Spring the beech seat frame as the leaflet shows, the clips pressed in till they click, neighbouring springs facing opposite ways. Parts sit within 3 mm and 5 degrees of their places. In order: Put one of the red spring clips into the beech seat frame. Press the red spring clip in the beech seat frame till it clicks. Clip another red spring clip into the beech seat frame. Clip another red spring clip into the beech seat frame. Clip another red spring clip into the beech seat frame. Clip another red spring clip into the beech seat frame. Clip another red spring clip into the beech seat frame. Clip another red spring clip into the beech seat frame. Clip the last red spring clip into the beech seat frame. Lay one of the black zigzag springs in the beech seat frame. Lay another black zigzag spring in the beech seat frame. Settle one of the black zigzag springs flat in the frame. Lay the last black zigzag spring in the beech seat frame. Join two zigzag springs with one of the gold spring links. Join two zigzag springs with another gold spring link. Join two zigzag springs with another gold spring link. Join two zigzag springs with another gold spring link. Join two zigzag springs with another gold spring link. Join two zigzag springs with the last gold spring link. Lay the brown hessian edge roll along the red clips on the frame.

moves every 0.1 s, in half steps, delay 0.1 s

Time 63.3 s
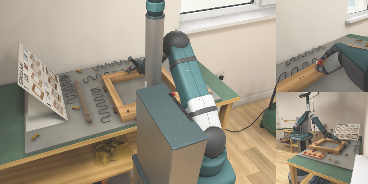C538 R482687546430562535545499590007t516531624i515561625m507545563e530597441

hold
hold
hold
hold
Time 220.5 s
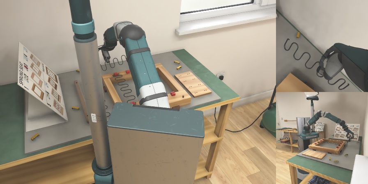C538 R451681561505600498461504592000t518537606i520551607m507545563e492597459

R553384481491476476500t500510494i500491494
R565394477489470473500t501511493i500490493
R579412472486462469500t502513492i499489492
R598446465482452465500t503514491i501488490
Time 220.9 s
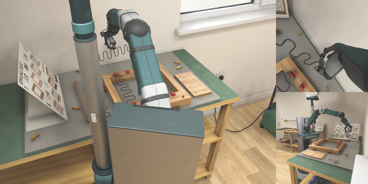C538 R462658557522598495446516583000t517538606i521551608m507545563e496590454

R612476460478444463500
R620496460474442465500
R624500458472440469500t503513492
R626502456471440475500
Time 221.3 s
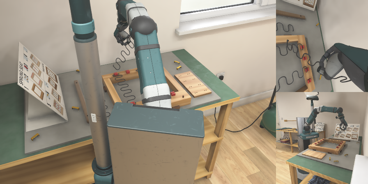C538 R484651549546589496427541556000t517538606i519551608m507545563e502587452

R626504456469440480500
R624514458467442486500
R618534460468444492500
R604562465472452497500
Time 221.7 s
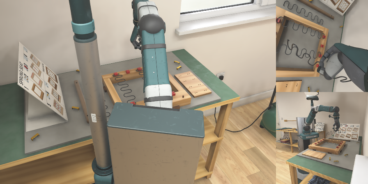C538 R509652540559581502420559513000t517538606i519551608m507545563e510586451

R587586470476462501500
R573596474480468503500
R561592477484474505500
R545572482488480505500
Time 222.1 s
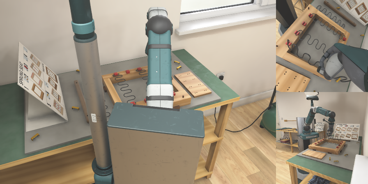C538 R528667534559581505422558479000t517538606i519551608m507545563e516588454

R531550486492486502500
R516524493494492502500
R504508498
R498500500500500500500
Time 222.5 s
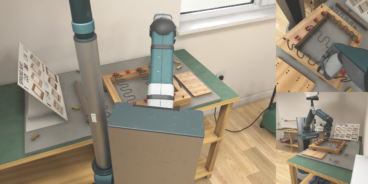C538 R536678531556583506423555467000t517538606i519551608m507545563e520591457

hold
hold
hold
R510492503498506500500
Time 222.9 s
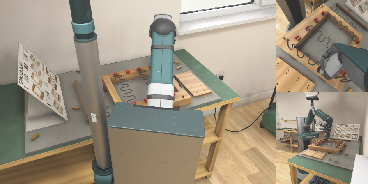C538 R535678531556583506423555466000t517538606i519551608m507545563e520591457

R520486507498510500500
R524486509498510500500
R520488505498508500500
R512492503498506500500
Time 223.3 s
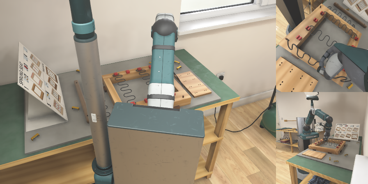C538 R539676532557582502422555470000t517538606i519551608m507545563e521593459

hold
hold
hold
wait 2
R498514500
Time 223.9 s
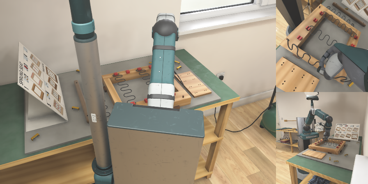C538 R540675533557582500421554471000t517538606i519551608m507545563e522594459

R498528498
R498534498
R500528498
R500524498
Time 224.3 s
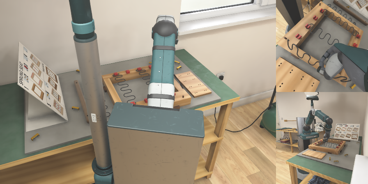C538 R540681532557582500421554471000t517538606i519551608m507545563e522594460

R500522500
hold
R500504500
hold
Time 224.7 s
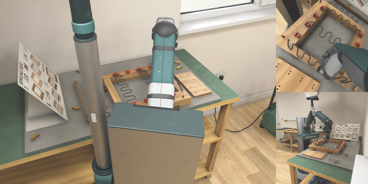C538 R540684532557582500421554471000t517538606i519551608m507545563e522596461

hold
R498502498t503510495i502490493m500500499
R492506496500498500500t503507496i502492494
R490508497t502506498i501494496
R490510497500498500500t502504498i501495496
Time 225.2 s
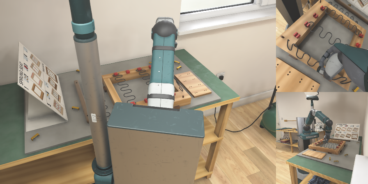C538 R539685532557582501421554471000t518538606i519551608m507545562e522595461

R492510496500498500500t502504499i501496497
R492508494t501503499
R492508494500498500500i501497497
R492508496t501502499m500500501
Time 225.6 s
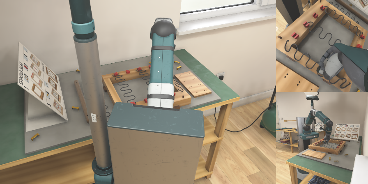C538 R537687531557582501422555470000t518538606i519551608m507545562e521595461

R492510496500498500500i500497498
R492510496m500499502
R492510496500498500500t500501500
R492510496500498500500i501498498m500499502
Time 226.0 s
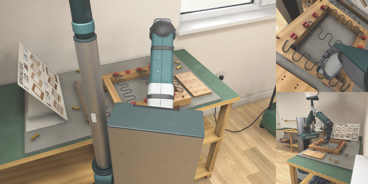C538 R535689530557582502422555469000t519537606i519551608m507545563e520595461

R492512496i501498499m500500502
R494512496500498500500m500500503
R494510498i500498499
R494510498500498500500
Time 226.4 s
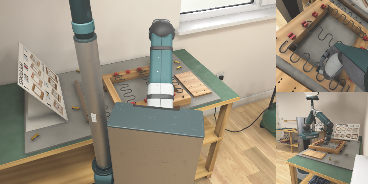C538 R533691530557582503423555468000t519537606i520551608m507544566e519595461

hold
hold
hold
Rm500500501
Rt500501500i500499500
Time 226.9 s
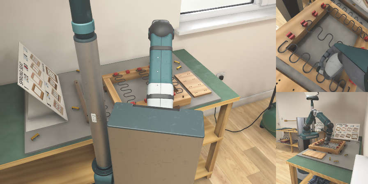C538 R532692530557582503423554467000t518537606i519551608m507544567e519595461

Rt500499500i500501500m500500499
Rt500496500i500503500m500500499
Rt500494500i499506500
Rt500493502i499511500m500499503
Rt500497500m500498504
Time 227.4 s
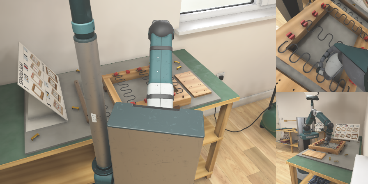C538 R532692530557582503423554467000t518534606i519554608m507544567e519595461

Rt499499500i499506500m500499504
Rm499500505
hold
hold
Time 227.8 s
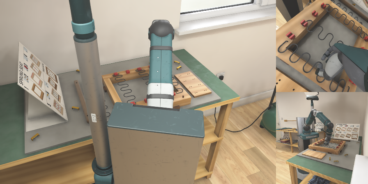C538 R533692530557582503423554467007t518531607i518563608m507543571e519595461

Rm500501501
hold
R494492498
R490482498500498500500
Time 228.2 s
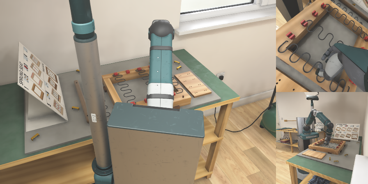C538 R533692530557582503423554467007t517531606i518563608m506543574e519595461

R490472498
R492466498500498500500
R496466500
R500470500
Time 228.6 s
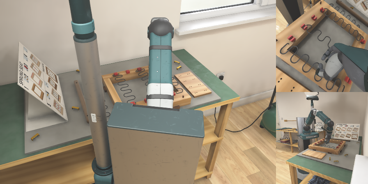C538 R531685529557582504423555466007t517531606i518563608m506544574e518593459

R500482500
hold
hold
hold
hold
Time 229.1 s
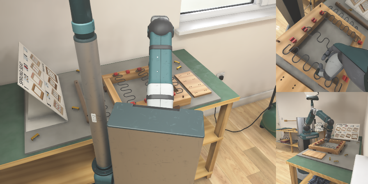C538 R531683529557582504423555466007t517531606i518563608m506544574e518592458

R500488500
R500476500
R500472500
R500478500
hold
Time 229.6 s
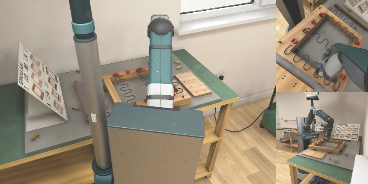C538 R531679529557582504423555466007t517531606i518563608m506544574e518591457

R500496500
hold
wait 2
Rt501497504i499504506
Rt500486514i497517515
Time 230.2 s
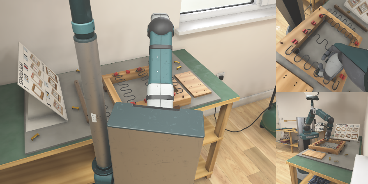C538 R531678529557582504423555466007t517531607i518563608m506544574e518591457

Rt501469518i496532516
Rt500466513i499536509
Rt500471504
Rt497483499
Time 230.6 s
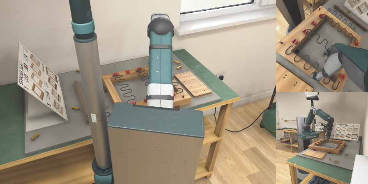C538 R531678529557582504423555466057t518500625i514599625m506544574e518591457

Ri501503499
hold
R502500500502502500500t499509501i500495501
R502502500508512498500t500516501i500483501
